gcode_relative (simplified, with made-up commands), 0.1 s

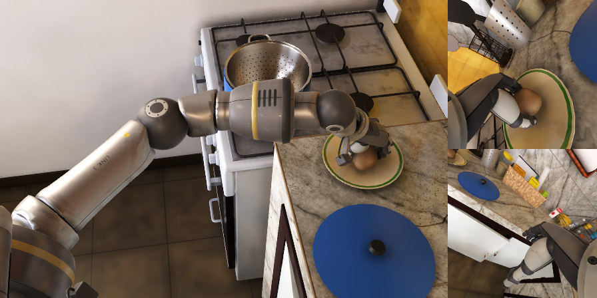R 509 30 1112, 0 0 -100, 100 0 0, 81, tips 13 -10 103, 18 89 104, 3 90 105, -11 90 102, -24 88 86. L 809 550 946, -4 17 -98, -97 -24 0, 49, tips 13 -8 104, 18 -69 105, 3 -71 105, -10 -67 102, -23 -66 92. Camera 613 -87 1761, -10 61 -79, 99 12 -3

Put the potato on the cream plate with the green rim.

T2 G91 G1 X0.0 Y0.0 Z0.0 A0.0 B0.0 C0.0 S62.7
T2 M100 (index) 0.0 -1.8 0.0
T2 M100 (middle) 0.0 -1.8 0.0
T2 M100 (ring) 0.0 -3.1 0.0
T2 M100 (little) 0.0 -4.0 -1.0
